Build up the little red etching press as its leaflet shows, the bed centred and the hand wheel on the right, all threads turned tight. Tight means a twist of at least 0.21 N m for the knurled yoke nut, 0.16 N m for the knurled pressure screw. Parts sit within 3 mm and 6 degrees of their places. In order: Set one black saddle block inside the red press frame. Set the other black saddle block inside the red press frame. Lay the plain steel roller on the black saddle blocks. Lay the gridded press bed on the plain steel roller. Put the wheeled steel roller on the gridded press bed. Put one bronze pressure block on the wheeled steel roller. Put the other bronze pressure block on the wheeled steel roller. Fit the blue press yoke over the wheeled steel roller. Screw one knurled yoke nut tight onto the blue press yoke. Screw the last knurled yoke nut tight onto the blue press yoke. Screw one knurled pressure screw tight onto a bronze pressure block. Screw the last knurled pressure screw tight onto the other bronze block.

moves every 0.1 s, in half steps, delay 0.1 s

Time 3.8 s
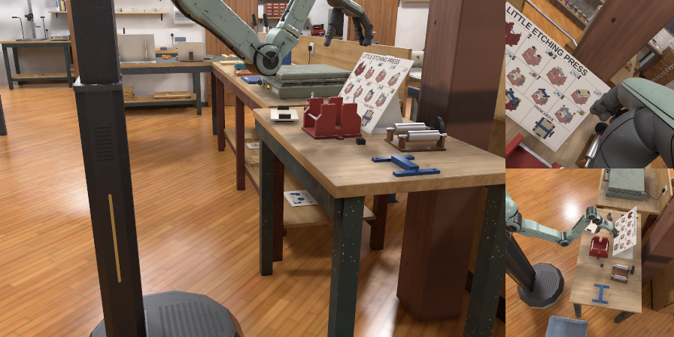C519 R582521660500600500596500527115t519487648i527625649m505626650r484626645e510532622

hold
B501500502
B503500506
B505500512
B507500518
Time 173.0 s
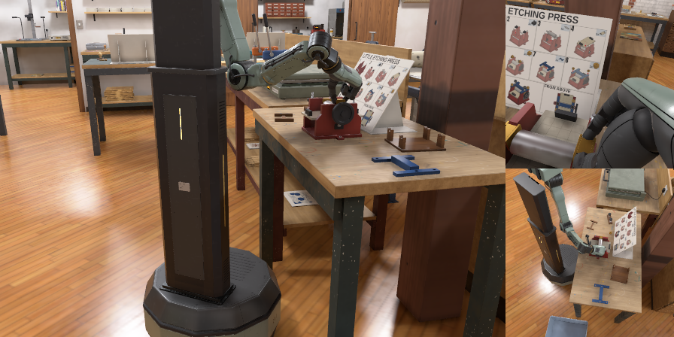C519 R579569648493587549599499516010t520534649i521573650m509554576r486552567e494551665

Rt500499500
R500494500t500499500i499502500m500500501r500499501
R499476498499500498500t500495500i499507500m500498504r500498506
R499458490496500498500t500492500i499511500m500497506r500497508
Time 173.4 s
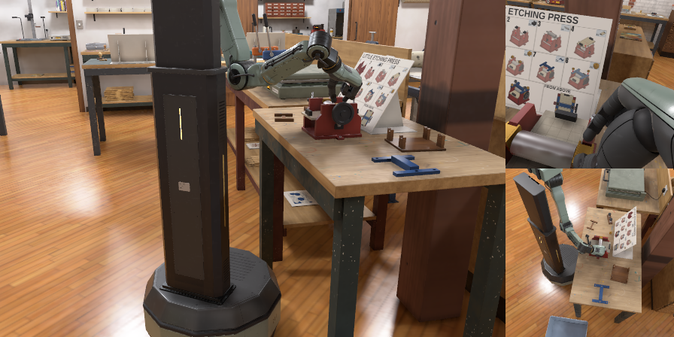C519 R579568648493587549599499516012t520533648i521575650m509554577r486551568e494550665

R507460457487500498500t500490500i499512500m499500506r500497508
R513474420480498499500t500491500i499510500m499500505r500499506
R517502398476498497500t500495500m500500504r500500504
R520528389472498495500t500499500m500500503
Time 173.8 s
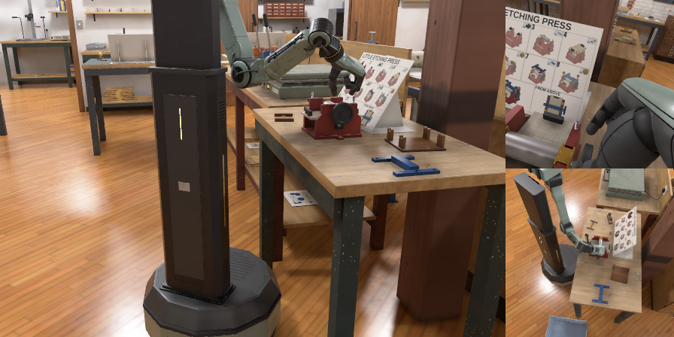C519 R581561635495592539599499516030t520522649i520589650m508552584r487548578e499546657

R526538390466498495500m500500503
R531538393464500495500m500501504
R540538396462500493500
R547538398461498492500
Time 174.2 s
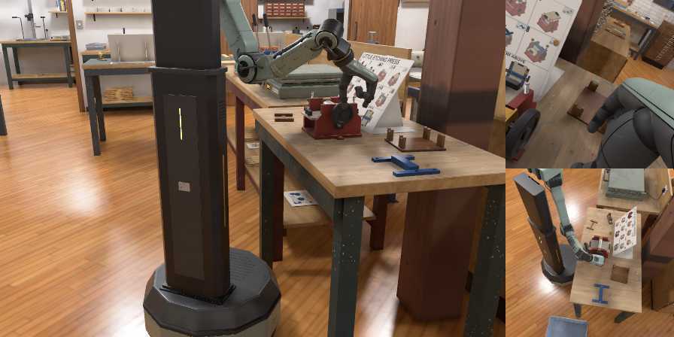C519 R587569610498599516598499518031t520522648i519590650m508552589r487549579e504540649

R552536399461498492500
R556534400462500493500
R558534405464500492500
R556536409467498492500
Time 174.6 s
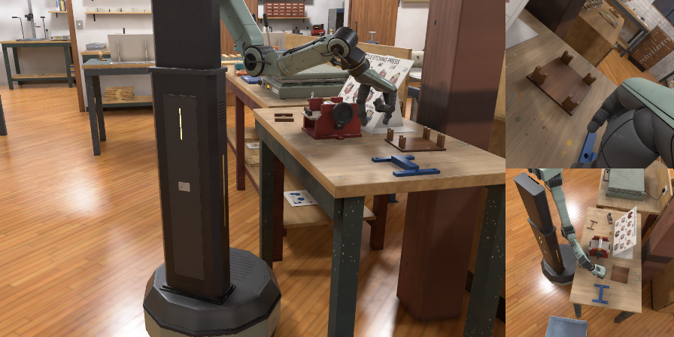C519 R599577587502599490598500519031t520522648i519591650m508553590r487549579e511533642

R548538424471498494500
R540536439476500494500
R535538449482500495500
R525542462486500496500
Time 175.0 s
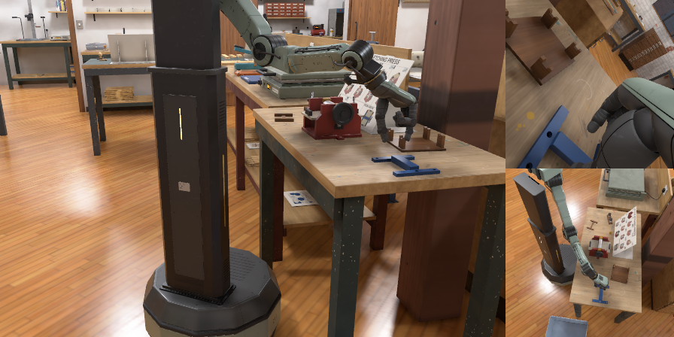C519 R608585570505596472598500520031t520522648i519591650m508553590r486549579e518523636

R514544477489500496500
R508530491
hold
R500502503
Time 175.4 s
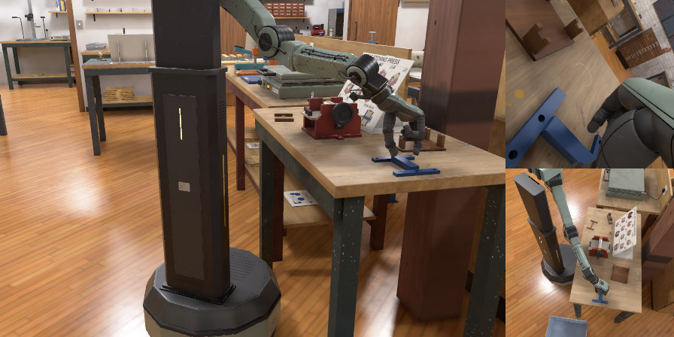C519 R612592565507594467598500520031t520522648i519591650m508553590r487549579e521519633

hold
hold
hold
R500514500
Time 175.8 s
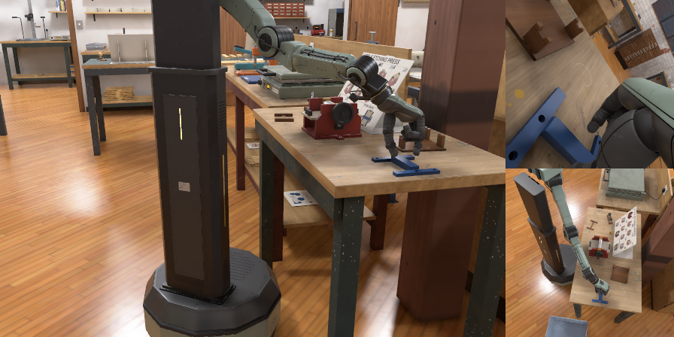C519 R611592565507594467598500520031t520522648i519591650m508553590r487549579e520520634

R500526500497500500500
R500530500
R501530502
R500518500
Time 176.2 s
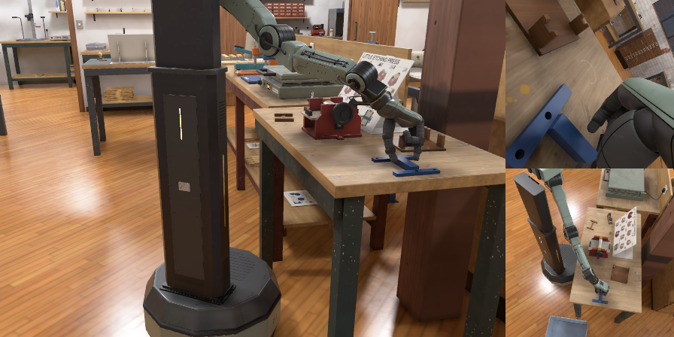C519 R612598565507594466598500520031t520522648i519591650m508553590r487549579e522517632

hold
hold
hold
R500498503
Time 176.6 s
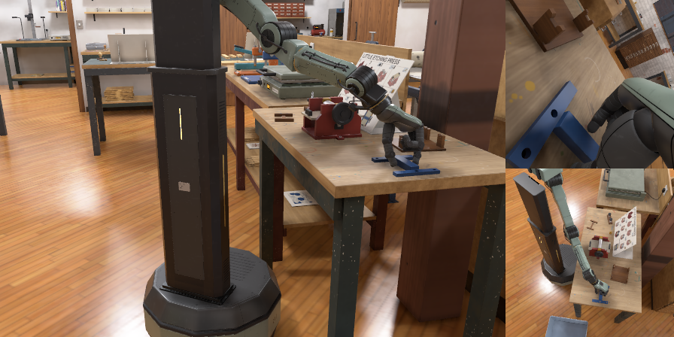C519 R612599565507594466598500520031t520522648i519591650m508553590r487549579e522516632

hold
R500500503503500500500
hold
R500500500500500500500
